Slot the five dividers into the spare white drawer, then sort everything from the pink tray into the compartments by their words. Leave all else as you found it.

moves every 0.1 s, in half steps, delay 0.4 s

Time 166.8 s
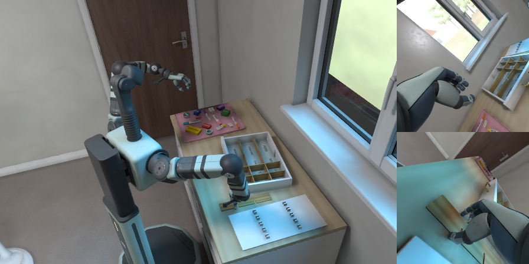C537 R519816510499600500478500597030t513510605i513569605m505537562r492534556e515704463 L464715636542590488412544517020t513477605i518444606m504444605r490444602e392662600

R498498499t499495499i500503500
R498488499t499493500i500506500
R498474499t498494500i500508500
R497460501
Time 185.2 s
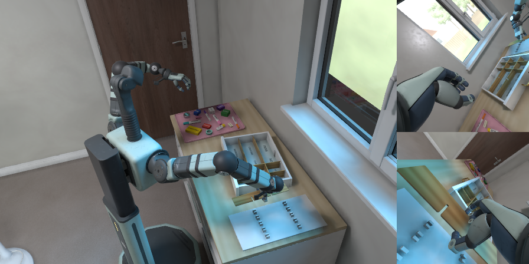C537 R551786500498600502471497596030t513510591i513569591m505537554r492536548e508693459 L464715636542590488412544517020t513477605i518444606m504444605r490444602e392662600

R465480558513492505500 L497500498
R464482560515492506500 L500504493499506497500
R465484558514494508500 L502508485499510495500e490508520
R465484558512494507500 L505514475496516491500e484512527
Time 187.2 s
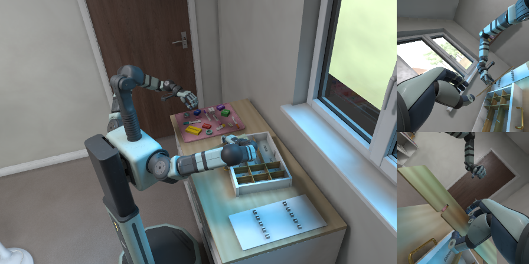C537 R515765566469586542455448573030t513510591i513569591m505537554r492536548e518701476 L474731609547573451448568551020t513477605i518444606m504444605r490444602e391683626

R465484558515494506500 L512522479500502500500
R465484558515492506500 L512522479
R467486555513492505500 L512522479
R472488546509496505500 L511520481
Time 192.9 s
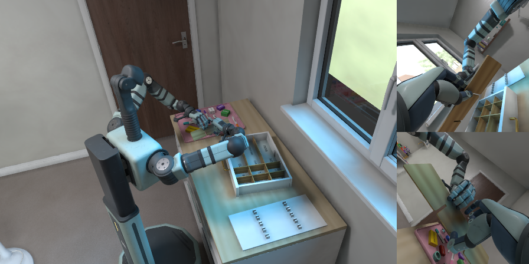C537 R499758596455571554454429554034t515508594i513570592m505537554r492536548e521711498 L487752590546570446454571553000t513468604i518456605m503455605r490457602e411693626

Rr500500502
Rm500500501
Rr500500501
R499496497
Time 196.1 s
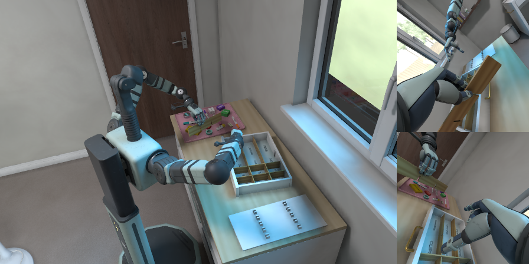C537 R525749551492592539533465588061t513489603i512590604m505537562r492534555e503700443 L481754605518597481433526569000t513468604i518456605m503455605r490457602e410674610

R517506464482532503500e501488505 L491500515514498511500
R517508464485532502500e501484510 L493500512511498509500
R516508465485530502500e502480513 L496500507506500506500
R516508465484530504500e503478518
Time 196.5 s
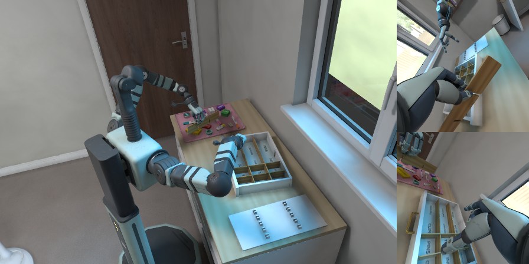C537 R530751543498596529554477581061t513489603i512590604m505537562r492534555e503704441 L479754610506600493429509570000t513468604i518456605m503455605r490457602e412671604

R517506464484532504500e506478522
R517506464483532501500e507478523
R516506465485530502500e508480526
R514506469486526503500e509484528
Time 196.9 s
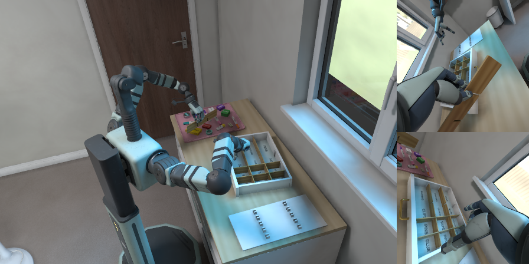C537 R534753534501598517572487568061t513489603i512590604m505537562r492534555e503701443 L478755612500600500429500570000t513468604i518456605m503455605r490457602e414671602

R511504478489520503500e507484523
R506504485493514500500
R501500491496506500500
hold
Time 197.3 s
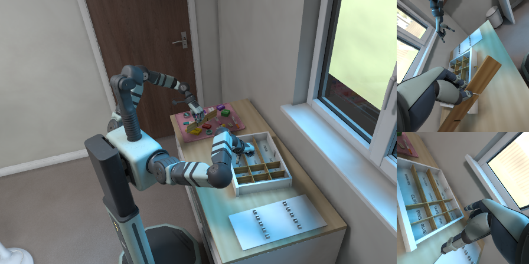C537 R539755526501600505586497550061t513489603i512590604m505537562r492534555e505698447 L478755612500600500429500570000t513468604i518456605m503455605r490457602e414671602

hold
hold
Lt499491497i499505498m500502499r500502499
R497500501
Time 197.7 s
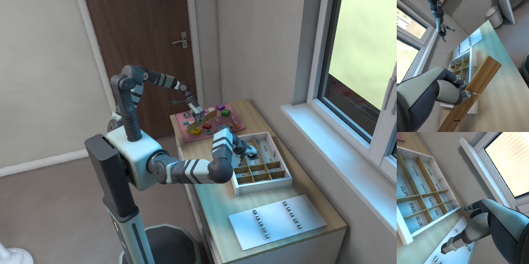C537 R540756523500600500590500543061t513489603i512590604m505537562r492534555e505696449 L478755612500600500429500570000t513468604i518456605m503455605r490457602e414671602

R496500502 L495500501
hold
hold
hold
hold
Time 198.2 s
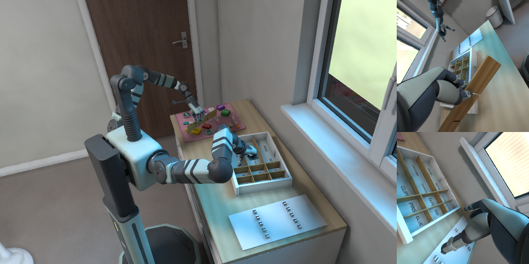C537 R540756523500600500590500543061t513489603i512590604m505537562r492534555e505696449 L478755612500600500429500570000t513468604i517455605m503456605r490457602e413671602

B500501495
B500504486
B500507475
B499510466
B499513457
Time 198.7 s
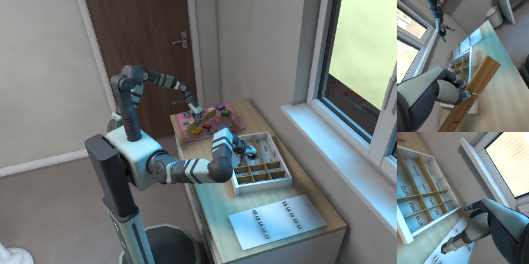C537 R540756523500600500590500543061t513489603i512590604m505537562r492534555e505696449 L478755612500600500429500570000t513468604i517455605m503456605r490457602e414671602

B500515449
B500517442
B500519436
B500520430
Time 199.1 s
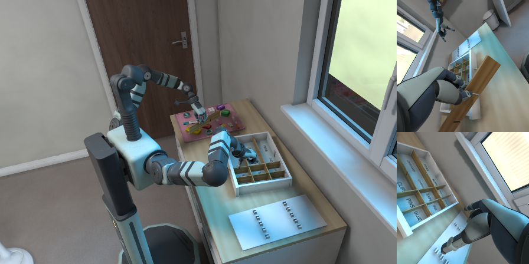C537 R538756514500600500594500535061t513489603i512590604m505537562r492534555e494696442 L484755608500600500435500576000t513468604i517455605m503456605r490457602e419671604

L497498501 B500521426
B500522423
B500523422
B500523422
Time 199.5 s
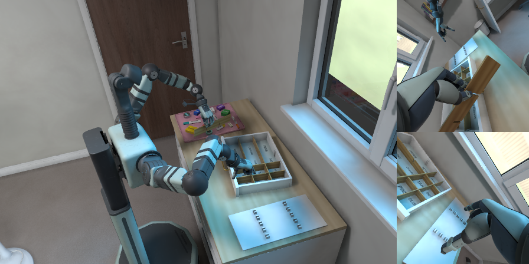C537 R530756495500600500599500517061t513489603i512590604m505537562r492534555e473696432 L494755597500600500450500587000t513468604i517455605m503456605r490457602e431671605

B500523422
B500522424
B500521428
B500519434
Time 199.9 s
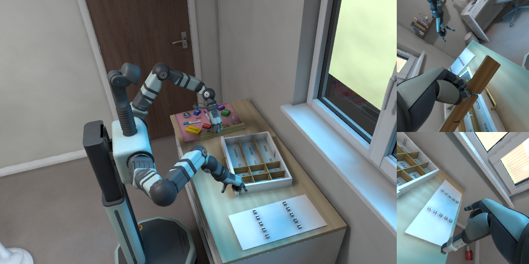C537 R515756473500600500600500493061t513489603i512590604m505537562r492534555e445696426 L505755581500600500472500596000t513468604i517455605m503456605r490457602e446671604

B500517439
B500515446
B500514454
B500511462
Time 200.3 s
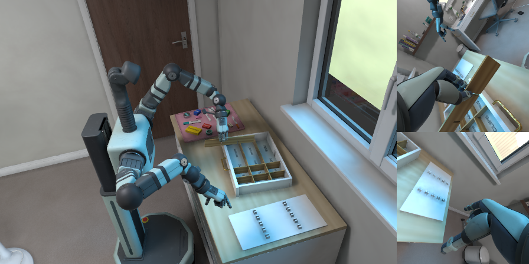C537 R497756456500600500596500471061t513489603i512590604m505537562r492534555e418696426 L511755564500600500495500600000t513468604i517455605m503456605r490457602e458671599

B500508471
B499505481
B499503491
hold
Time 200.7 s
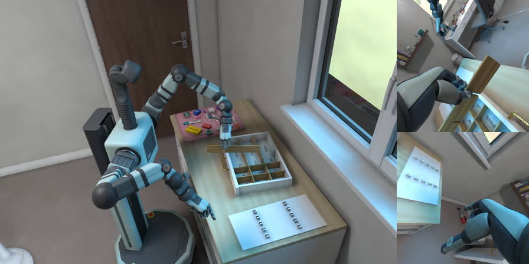C537 R482756447500600500590500456061t513489603i512590604m505537562r492534555e401696429 L513755551500600500511500599000t513468604i517455605m503456605r490457602e466671595

hold
hold
hold
hold
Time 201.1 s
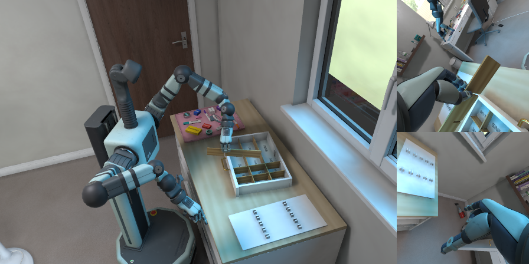C537 R477756444500600500587500451061t513489603i512590604m505537562r492534555e396696430 L513755547500600500516500599000t513468604i517455605m503456605r490457602e468671593

L507504516500498500500
L518510529498496499500
L533516550497494501500
L545522569496492500500
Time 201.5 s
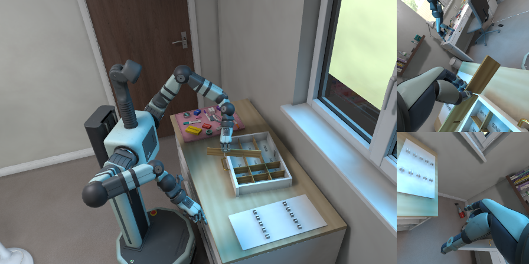C537 R477756445500600500587500451061t513489603i512590604m505537562r492534555e396696430 L513755547500600500515500599000t513468604i517455605m503456605r490457602e468671593

L552528580496490500500
L556530582496490500500
L556530585496490500500
L556530585496490500500
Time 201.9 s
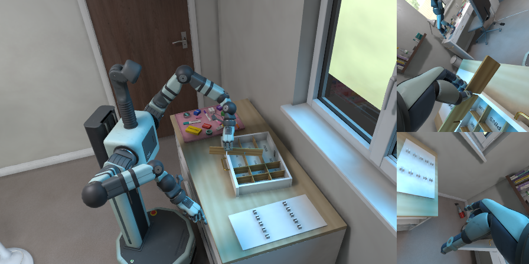C537 R477756444500600500587500451061t513489603i512590604m505537562r492534555e396696430 L519758554500600499512501599000t513468604i517455605m503456605r490457602e472674599

L554530581496490500500
L550530576496490500500
L538534558497492501500
L524538538498494499500
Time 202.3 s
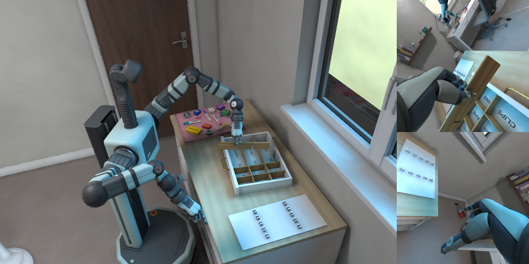C537 R477756445500600500587500451061t513489603i512590604m505537562r492534555e396696430 L531764572500600495504505600000t513468604i517455605m503456605r490457602e480685612

L512538519
L503532507
L500516500
L498504499
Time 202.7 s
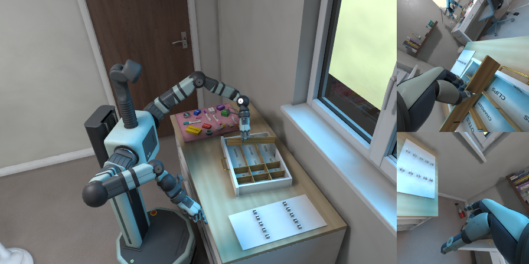C537 R477756445500600500587500451061t513489603i512590604m505537562r492534555e396696430 L542772587499600492498508600000t513468604i517455605m503456605r490457602e485697621

hold
hold
hold
hold
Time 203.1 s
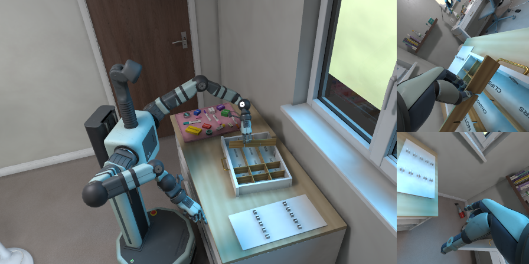C537 R477756445500600500587500451061t513489603i512590604m505537562r492534555e396696430 L543778589500600492497508600000t513468604i517455605m503456605r490457602e486700621

hold
L496496500
hold
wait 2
L497510501502500501500
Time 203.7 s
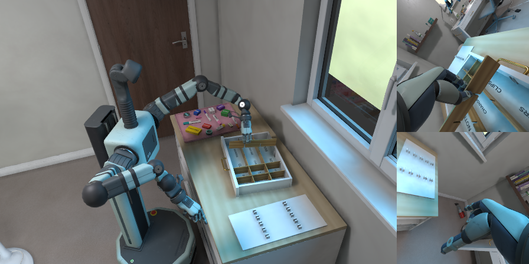C537 R477756445500600500587500451061t513489603i512590604m505537562r492534555e396696430 L543778588500600492497508600000t513468604i517455605m503456605r490457602e486700621

L497522501
L497524501
L499522502
L499522502
L499522502
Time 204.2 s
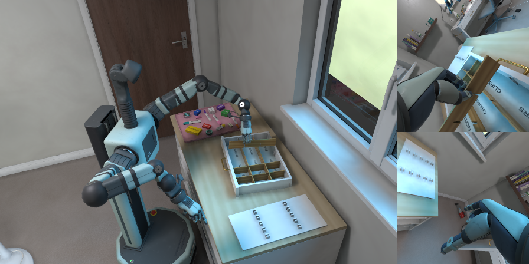C537 R477756445500600500587500451061t513489603i512590604m505537562r492534555e396696430 L543780588500600493497507600000t513468604i517455605m503456605r490457602e487701620

L499520502
L499518502
L497518501
L497516501
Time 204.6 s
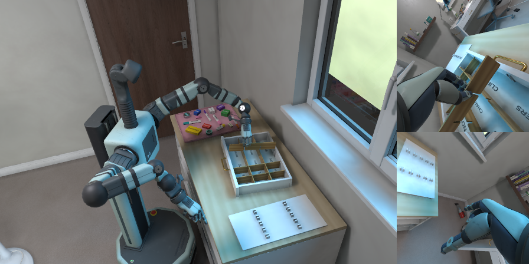C537 R477756445500600500587500451061t513489603i512590604m505537562r492534555e396696430 L543785589500600493497507600000t513468604i517455605m503456605r490457602e488704620

hold
hold
L498498499
hold
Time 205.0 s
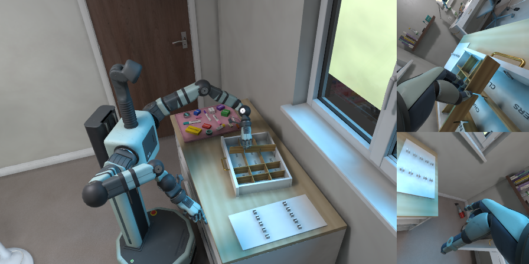C537 R477756445500600500587500451061t513489603i512590604m505537562r492534555e396696430 L543789589500600493497507600000t513468604i517455605m503456605r490457602e489707620

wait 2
L502500504501500498500
L507502504500500496500
L502510501501502491500
L496520500501500487500
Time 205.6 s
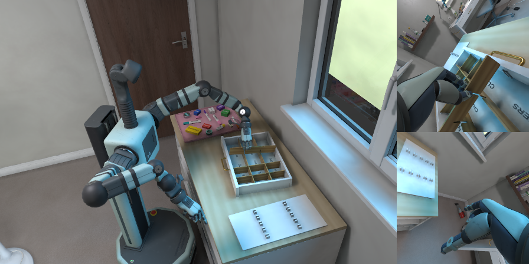C537 R477756445500600500587500451061t513489603i512590604m505537562r492534555e396696430 L543790589500600493497507600000t513468604i517455605m503456605r490457602e490708620

L495520501501500487500
L495516501502500489500
L495512501502500492500
L495512501501500494500
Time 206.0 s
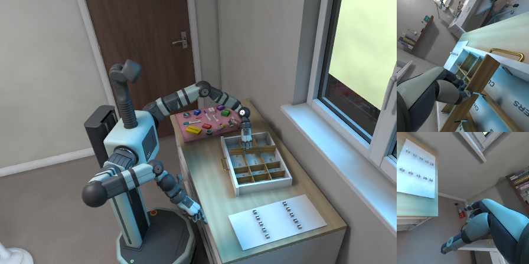C537 R477756445500600500587500451061t513489603i512590604m505537562r492534555e396696430 L543793589505600494498507600000t514468604i517455606m503456605r490457602e490707619

L495508501
L495504501t497492497i500506498r500501500
hold
L496500500
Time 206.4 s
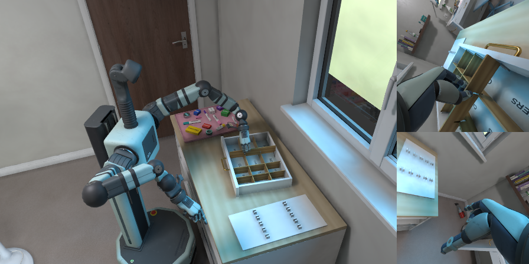C537 R477756445500600500587500451061t513489603i512590604m505537562r492534555e396696430 L543796589512599495499506600000t514468604i517455606m503456605r490457602e490706617

hold
hold
hold
L497500501t500485494i499510496m501504498r500503499
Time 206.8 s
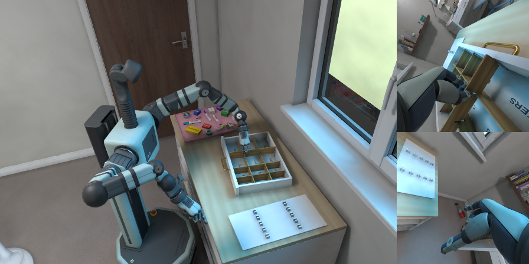C537 R477756445500600500587500451061t513489603i512590604m505537562r492534555e396696430 L542797589512599495499506600000t513468604i518455606m503456605r489457602e490706617

L497504501t502476488i498515493m501507496r500504498
L497510501t502475488i498516493
L497512501t501481492i498512495m500505498
Lt500493498i496504499m500501500r501500500
L497498501t499500500i497499500m500499500r500499501
Lt499501500i498499500m500499500r500498500
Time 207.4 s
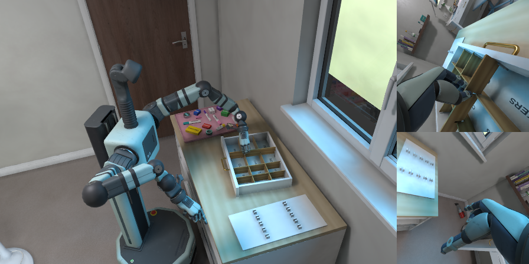C537 R477756445500600500587500451061t513489603i512590604m505537562r492534555e396696430 L543798589512599495499505600000t513467604i521456605m504457604r489458602e490707617

Li499499500m500498500
Lt500501500i500499500r500498500
Lt500503499i500497499m500497500r500496500
Lt500506500i500491499m500493500r500492500
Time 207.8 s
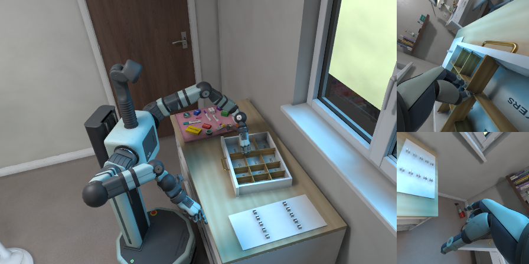C537 R477756445500600500587500451061t513489603i512590604m505537562r492534555e396696430 L542799589512599495499505600001t513469605i518455606m504456605r489457603e490708617

Li500492499r500492500
Lt500503500i500495500m499494500r500493500
hold
L497492501
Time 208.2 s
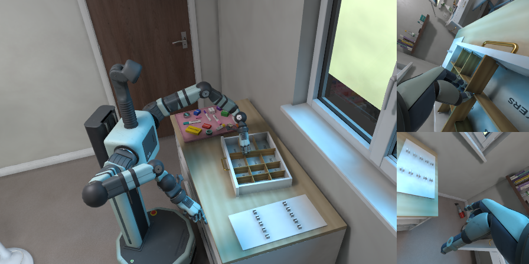C537 R477756445500600500587500451061t513489603i512590604m505537562r492534555e396696430 L542799589512599495499505600005t512471604i518453606m504453605r489454602e490708617

L497482501
L497470501
L497458501m500500501
L497458501
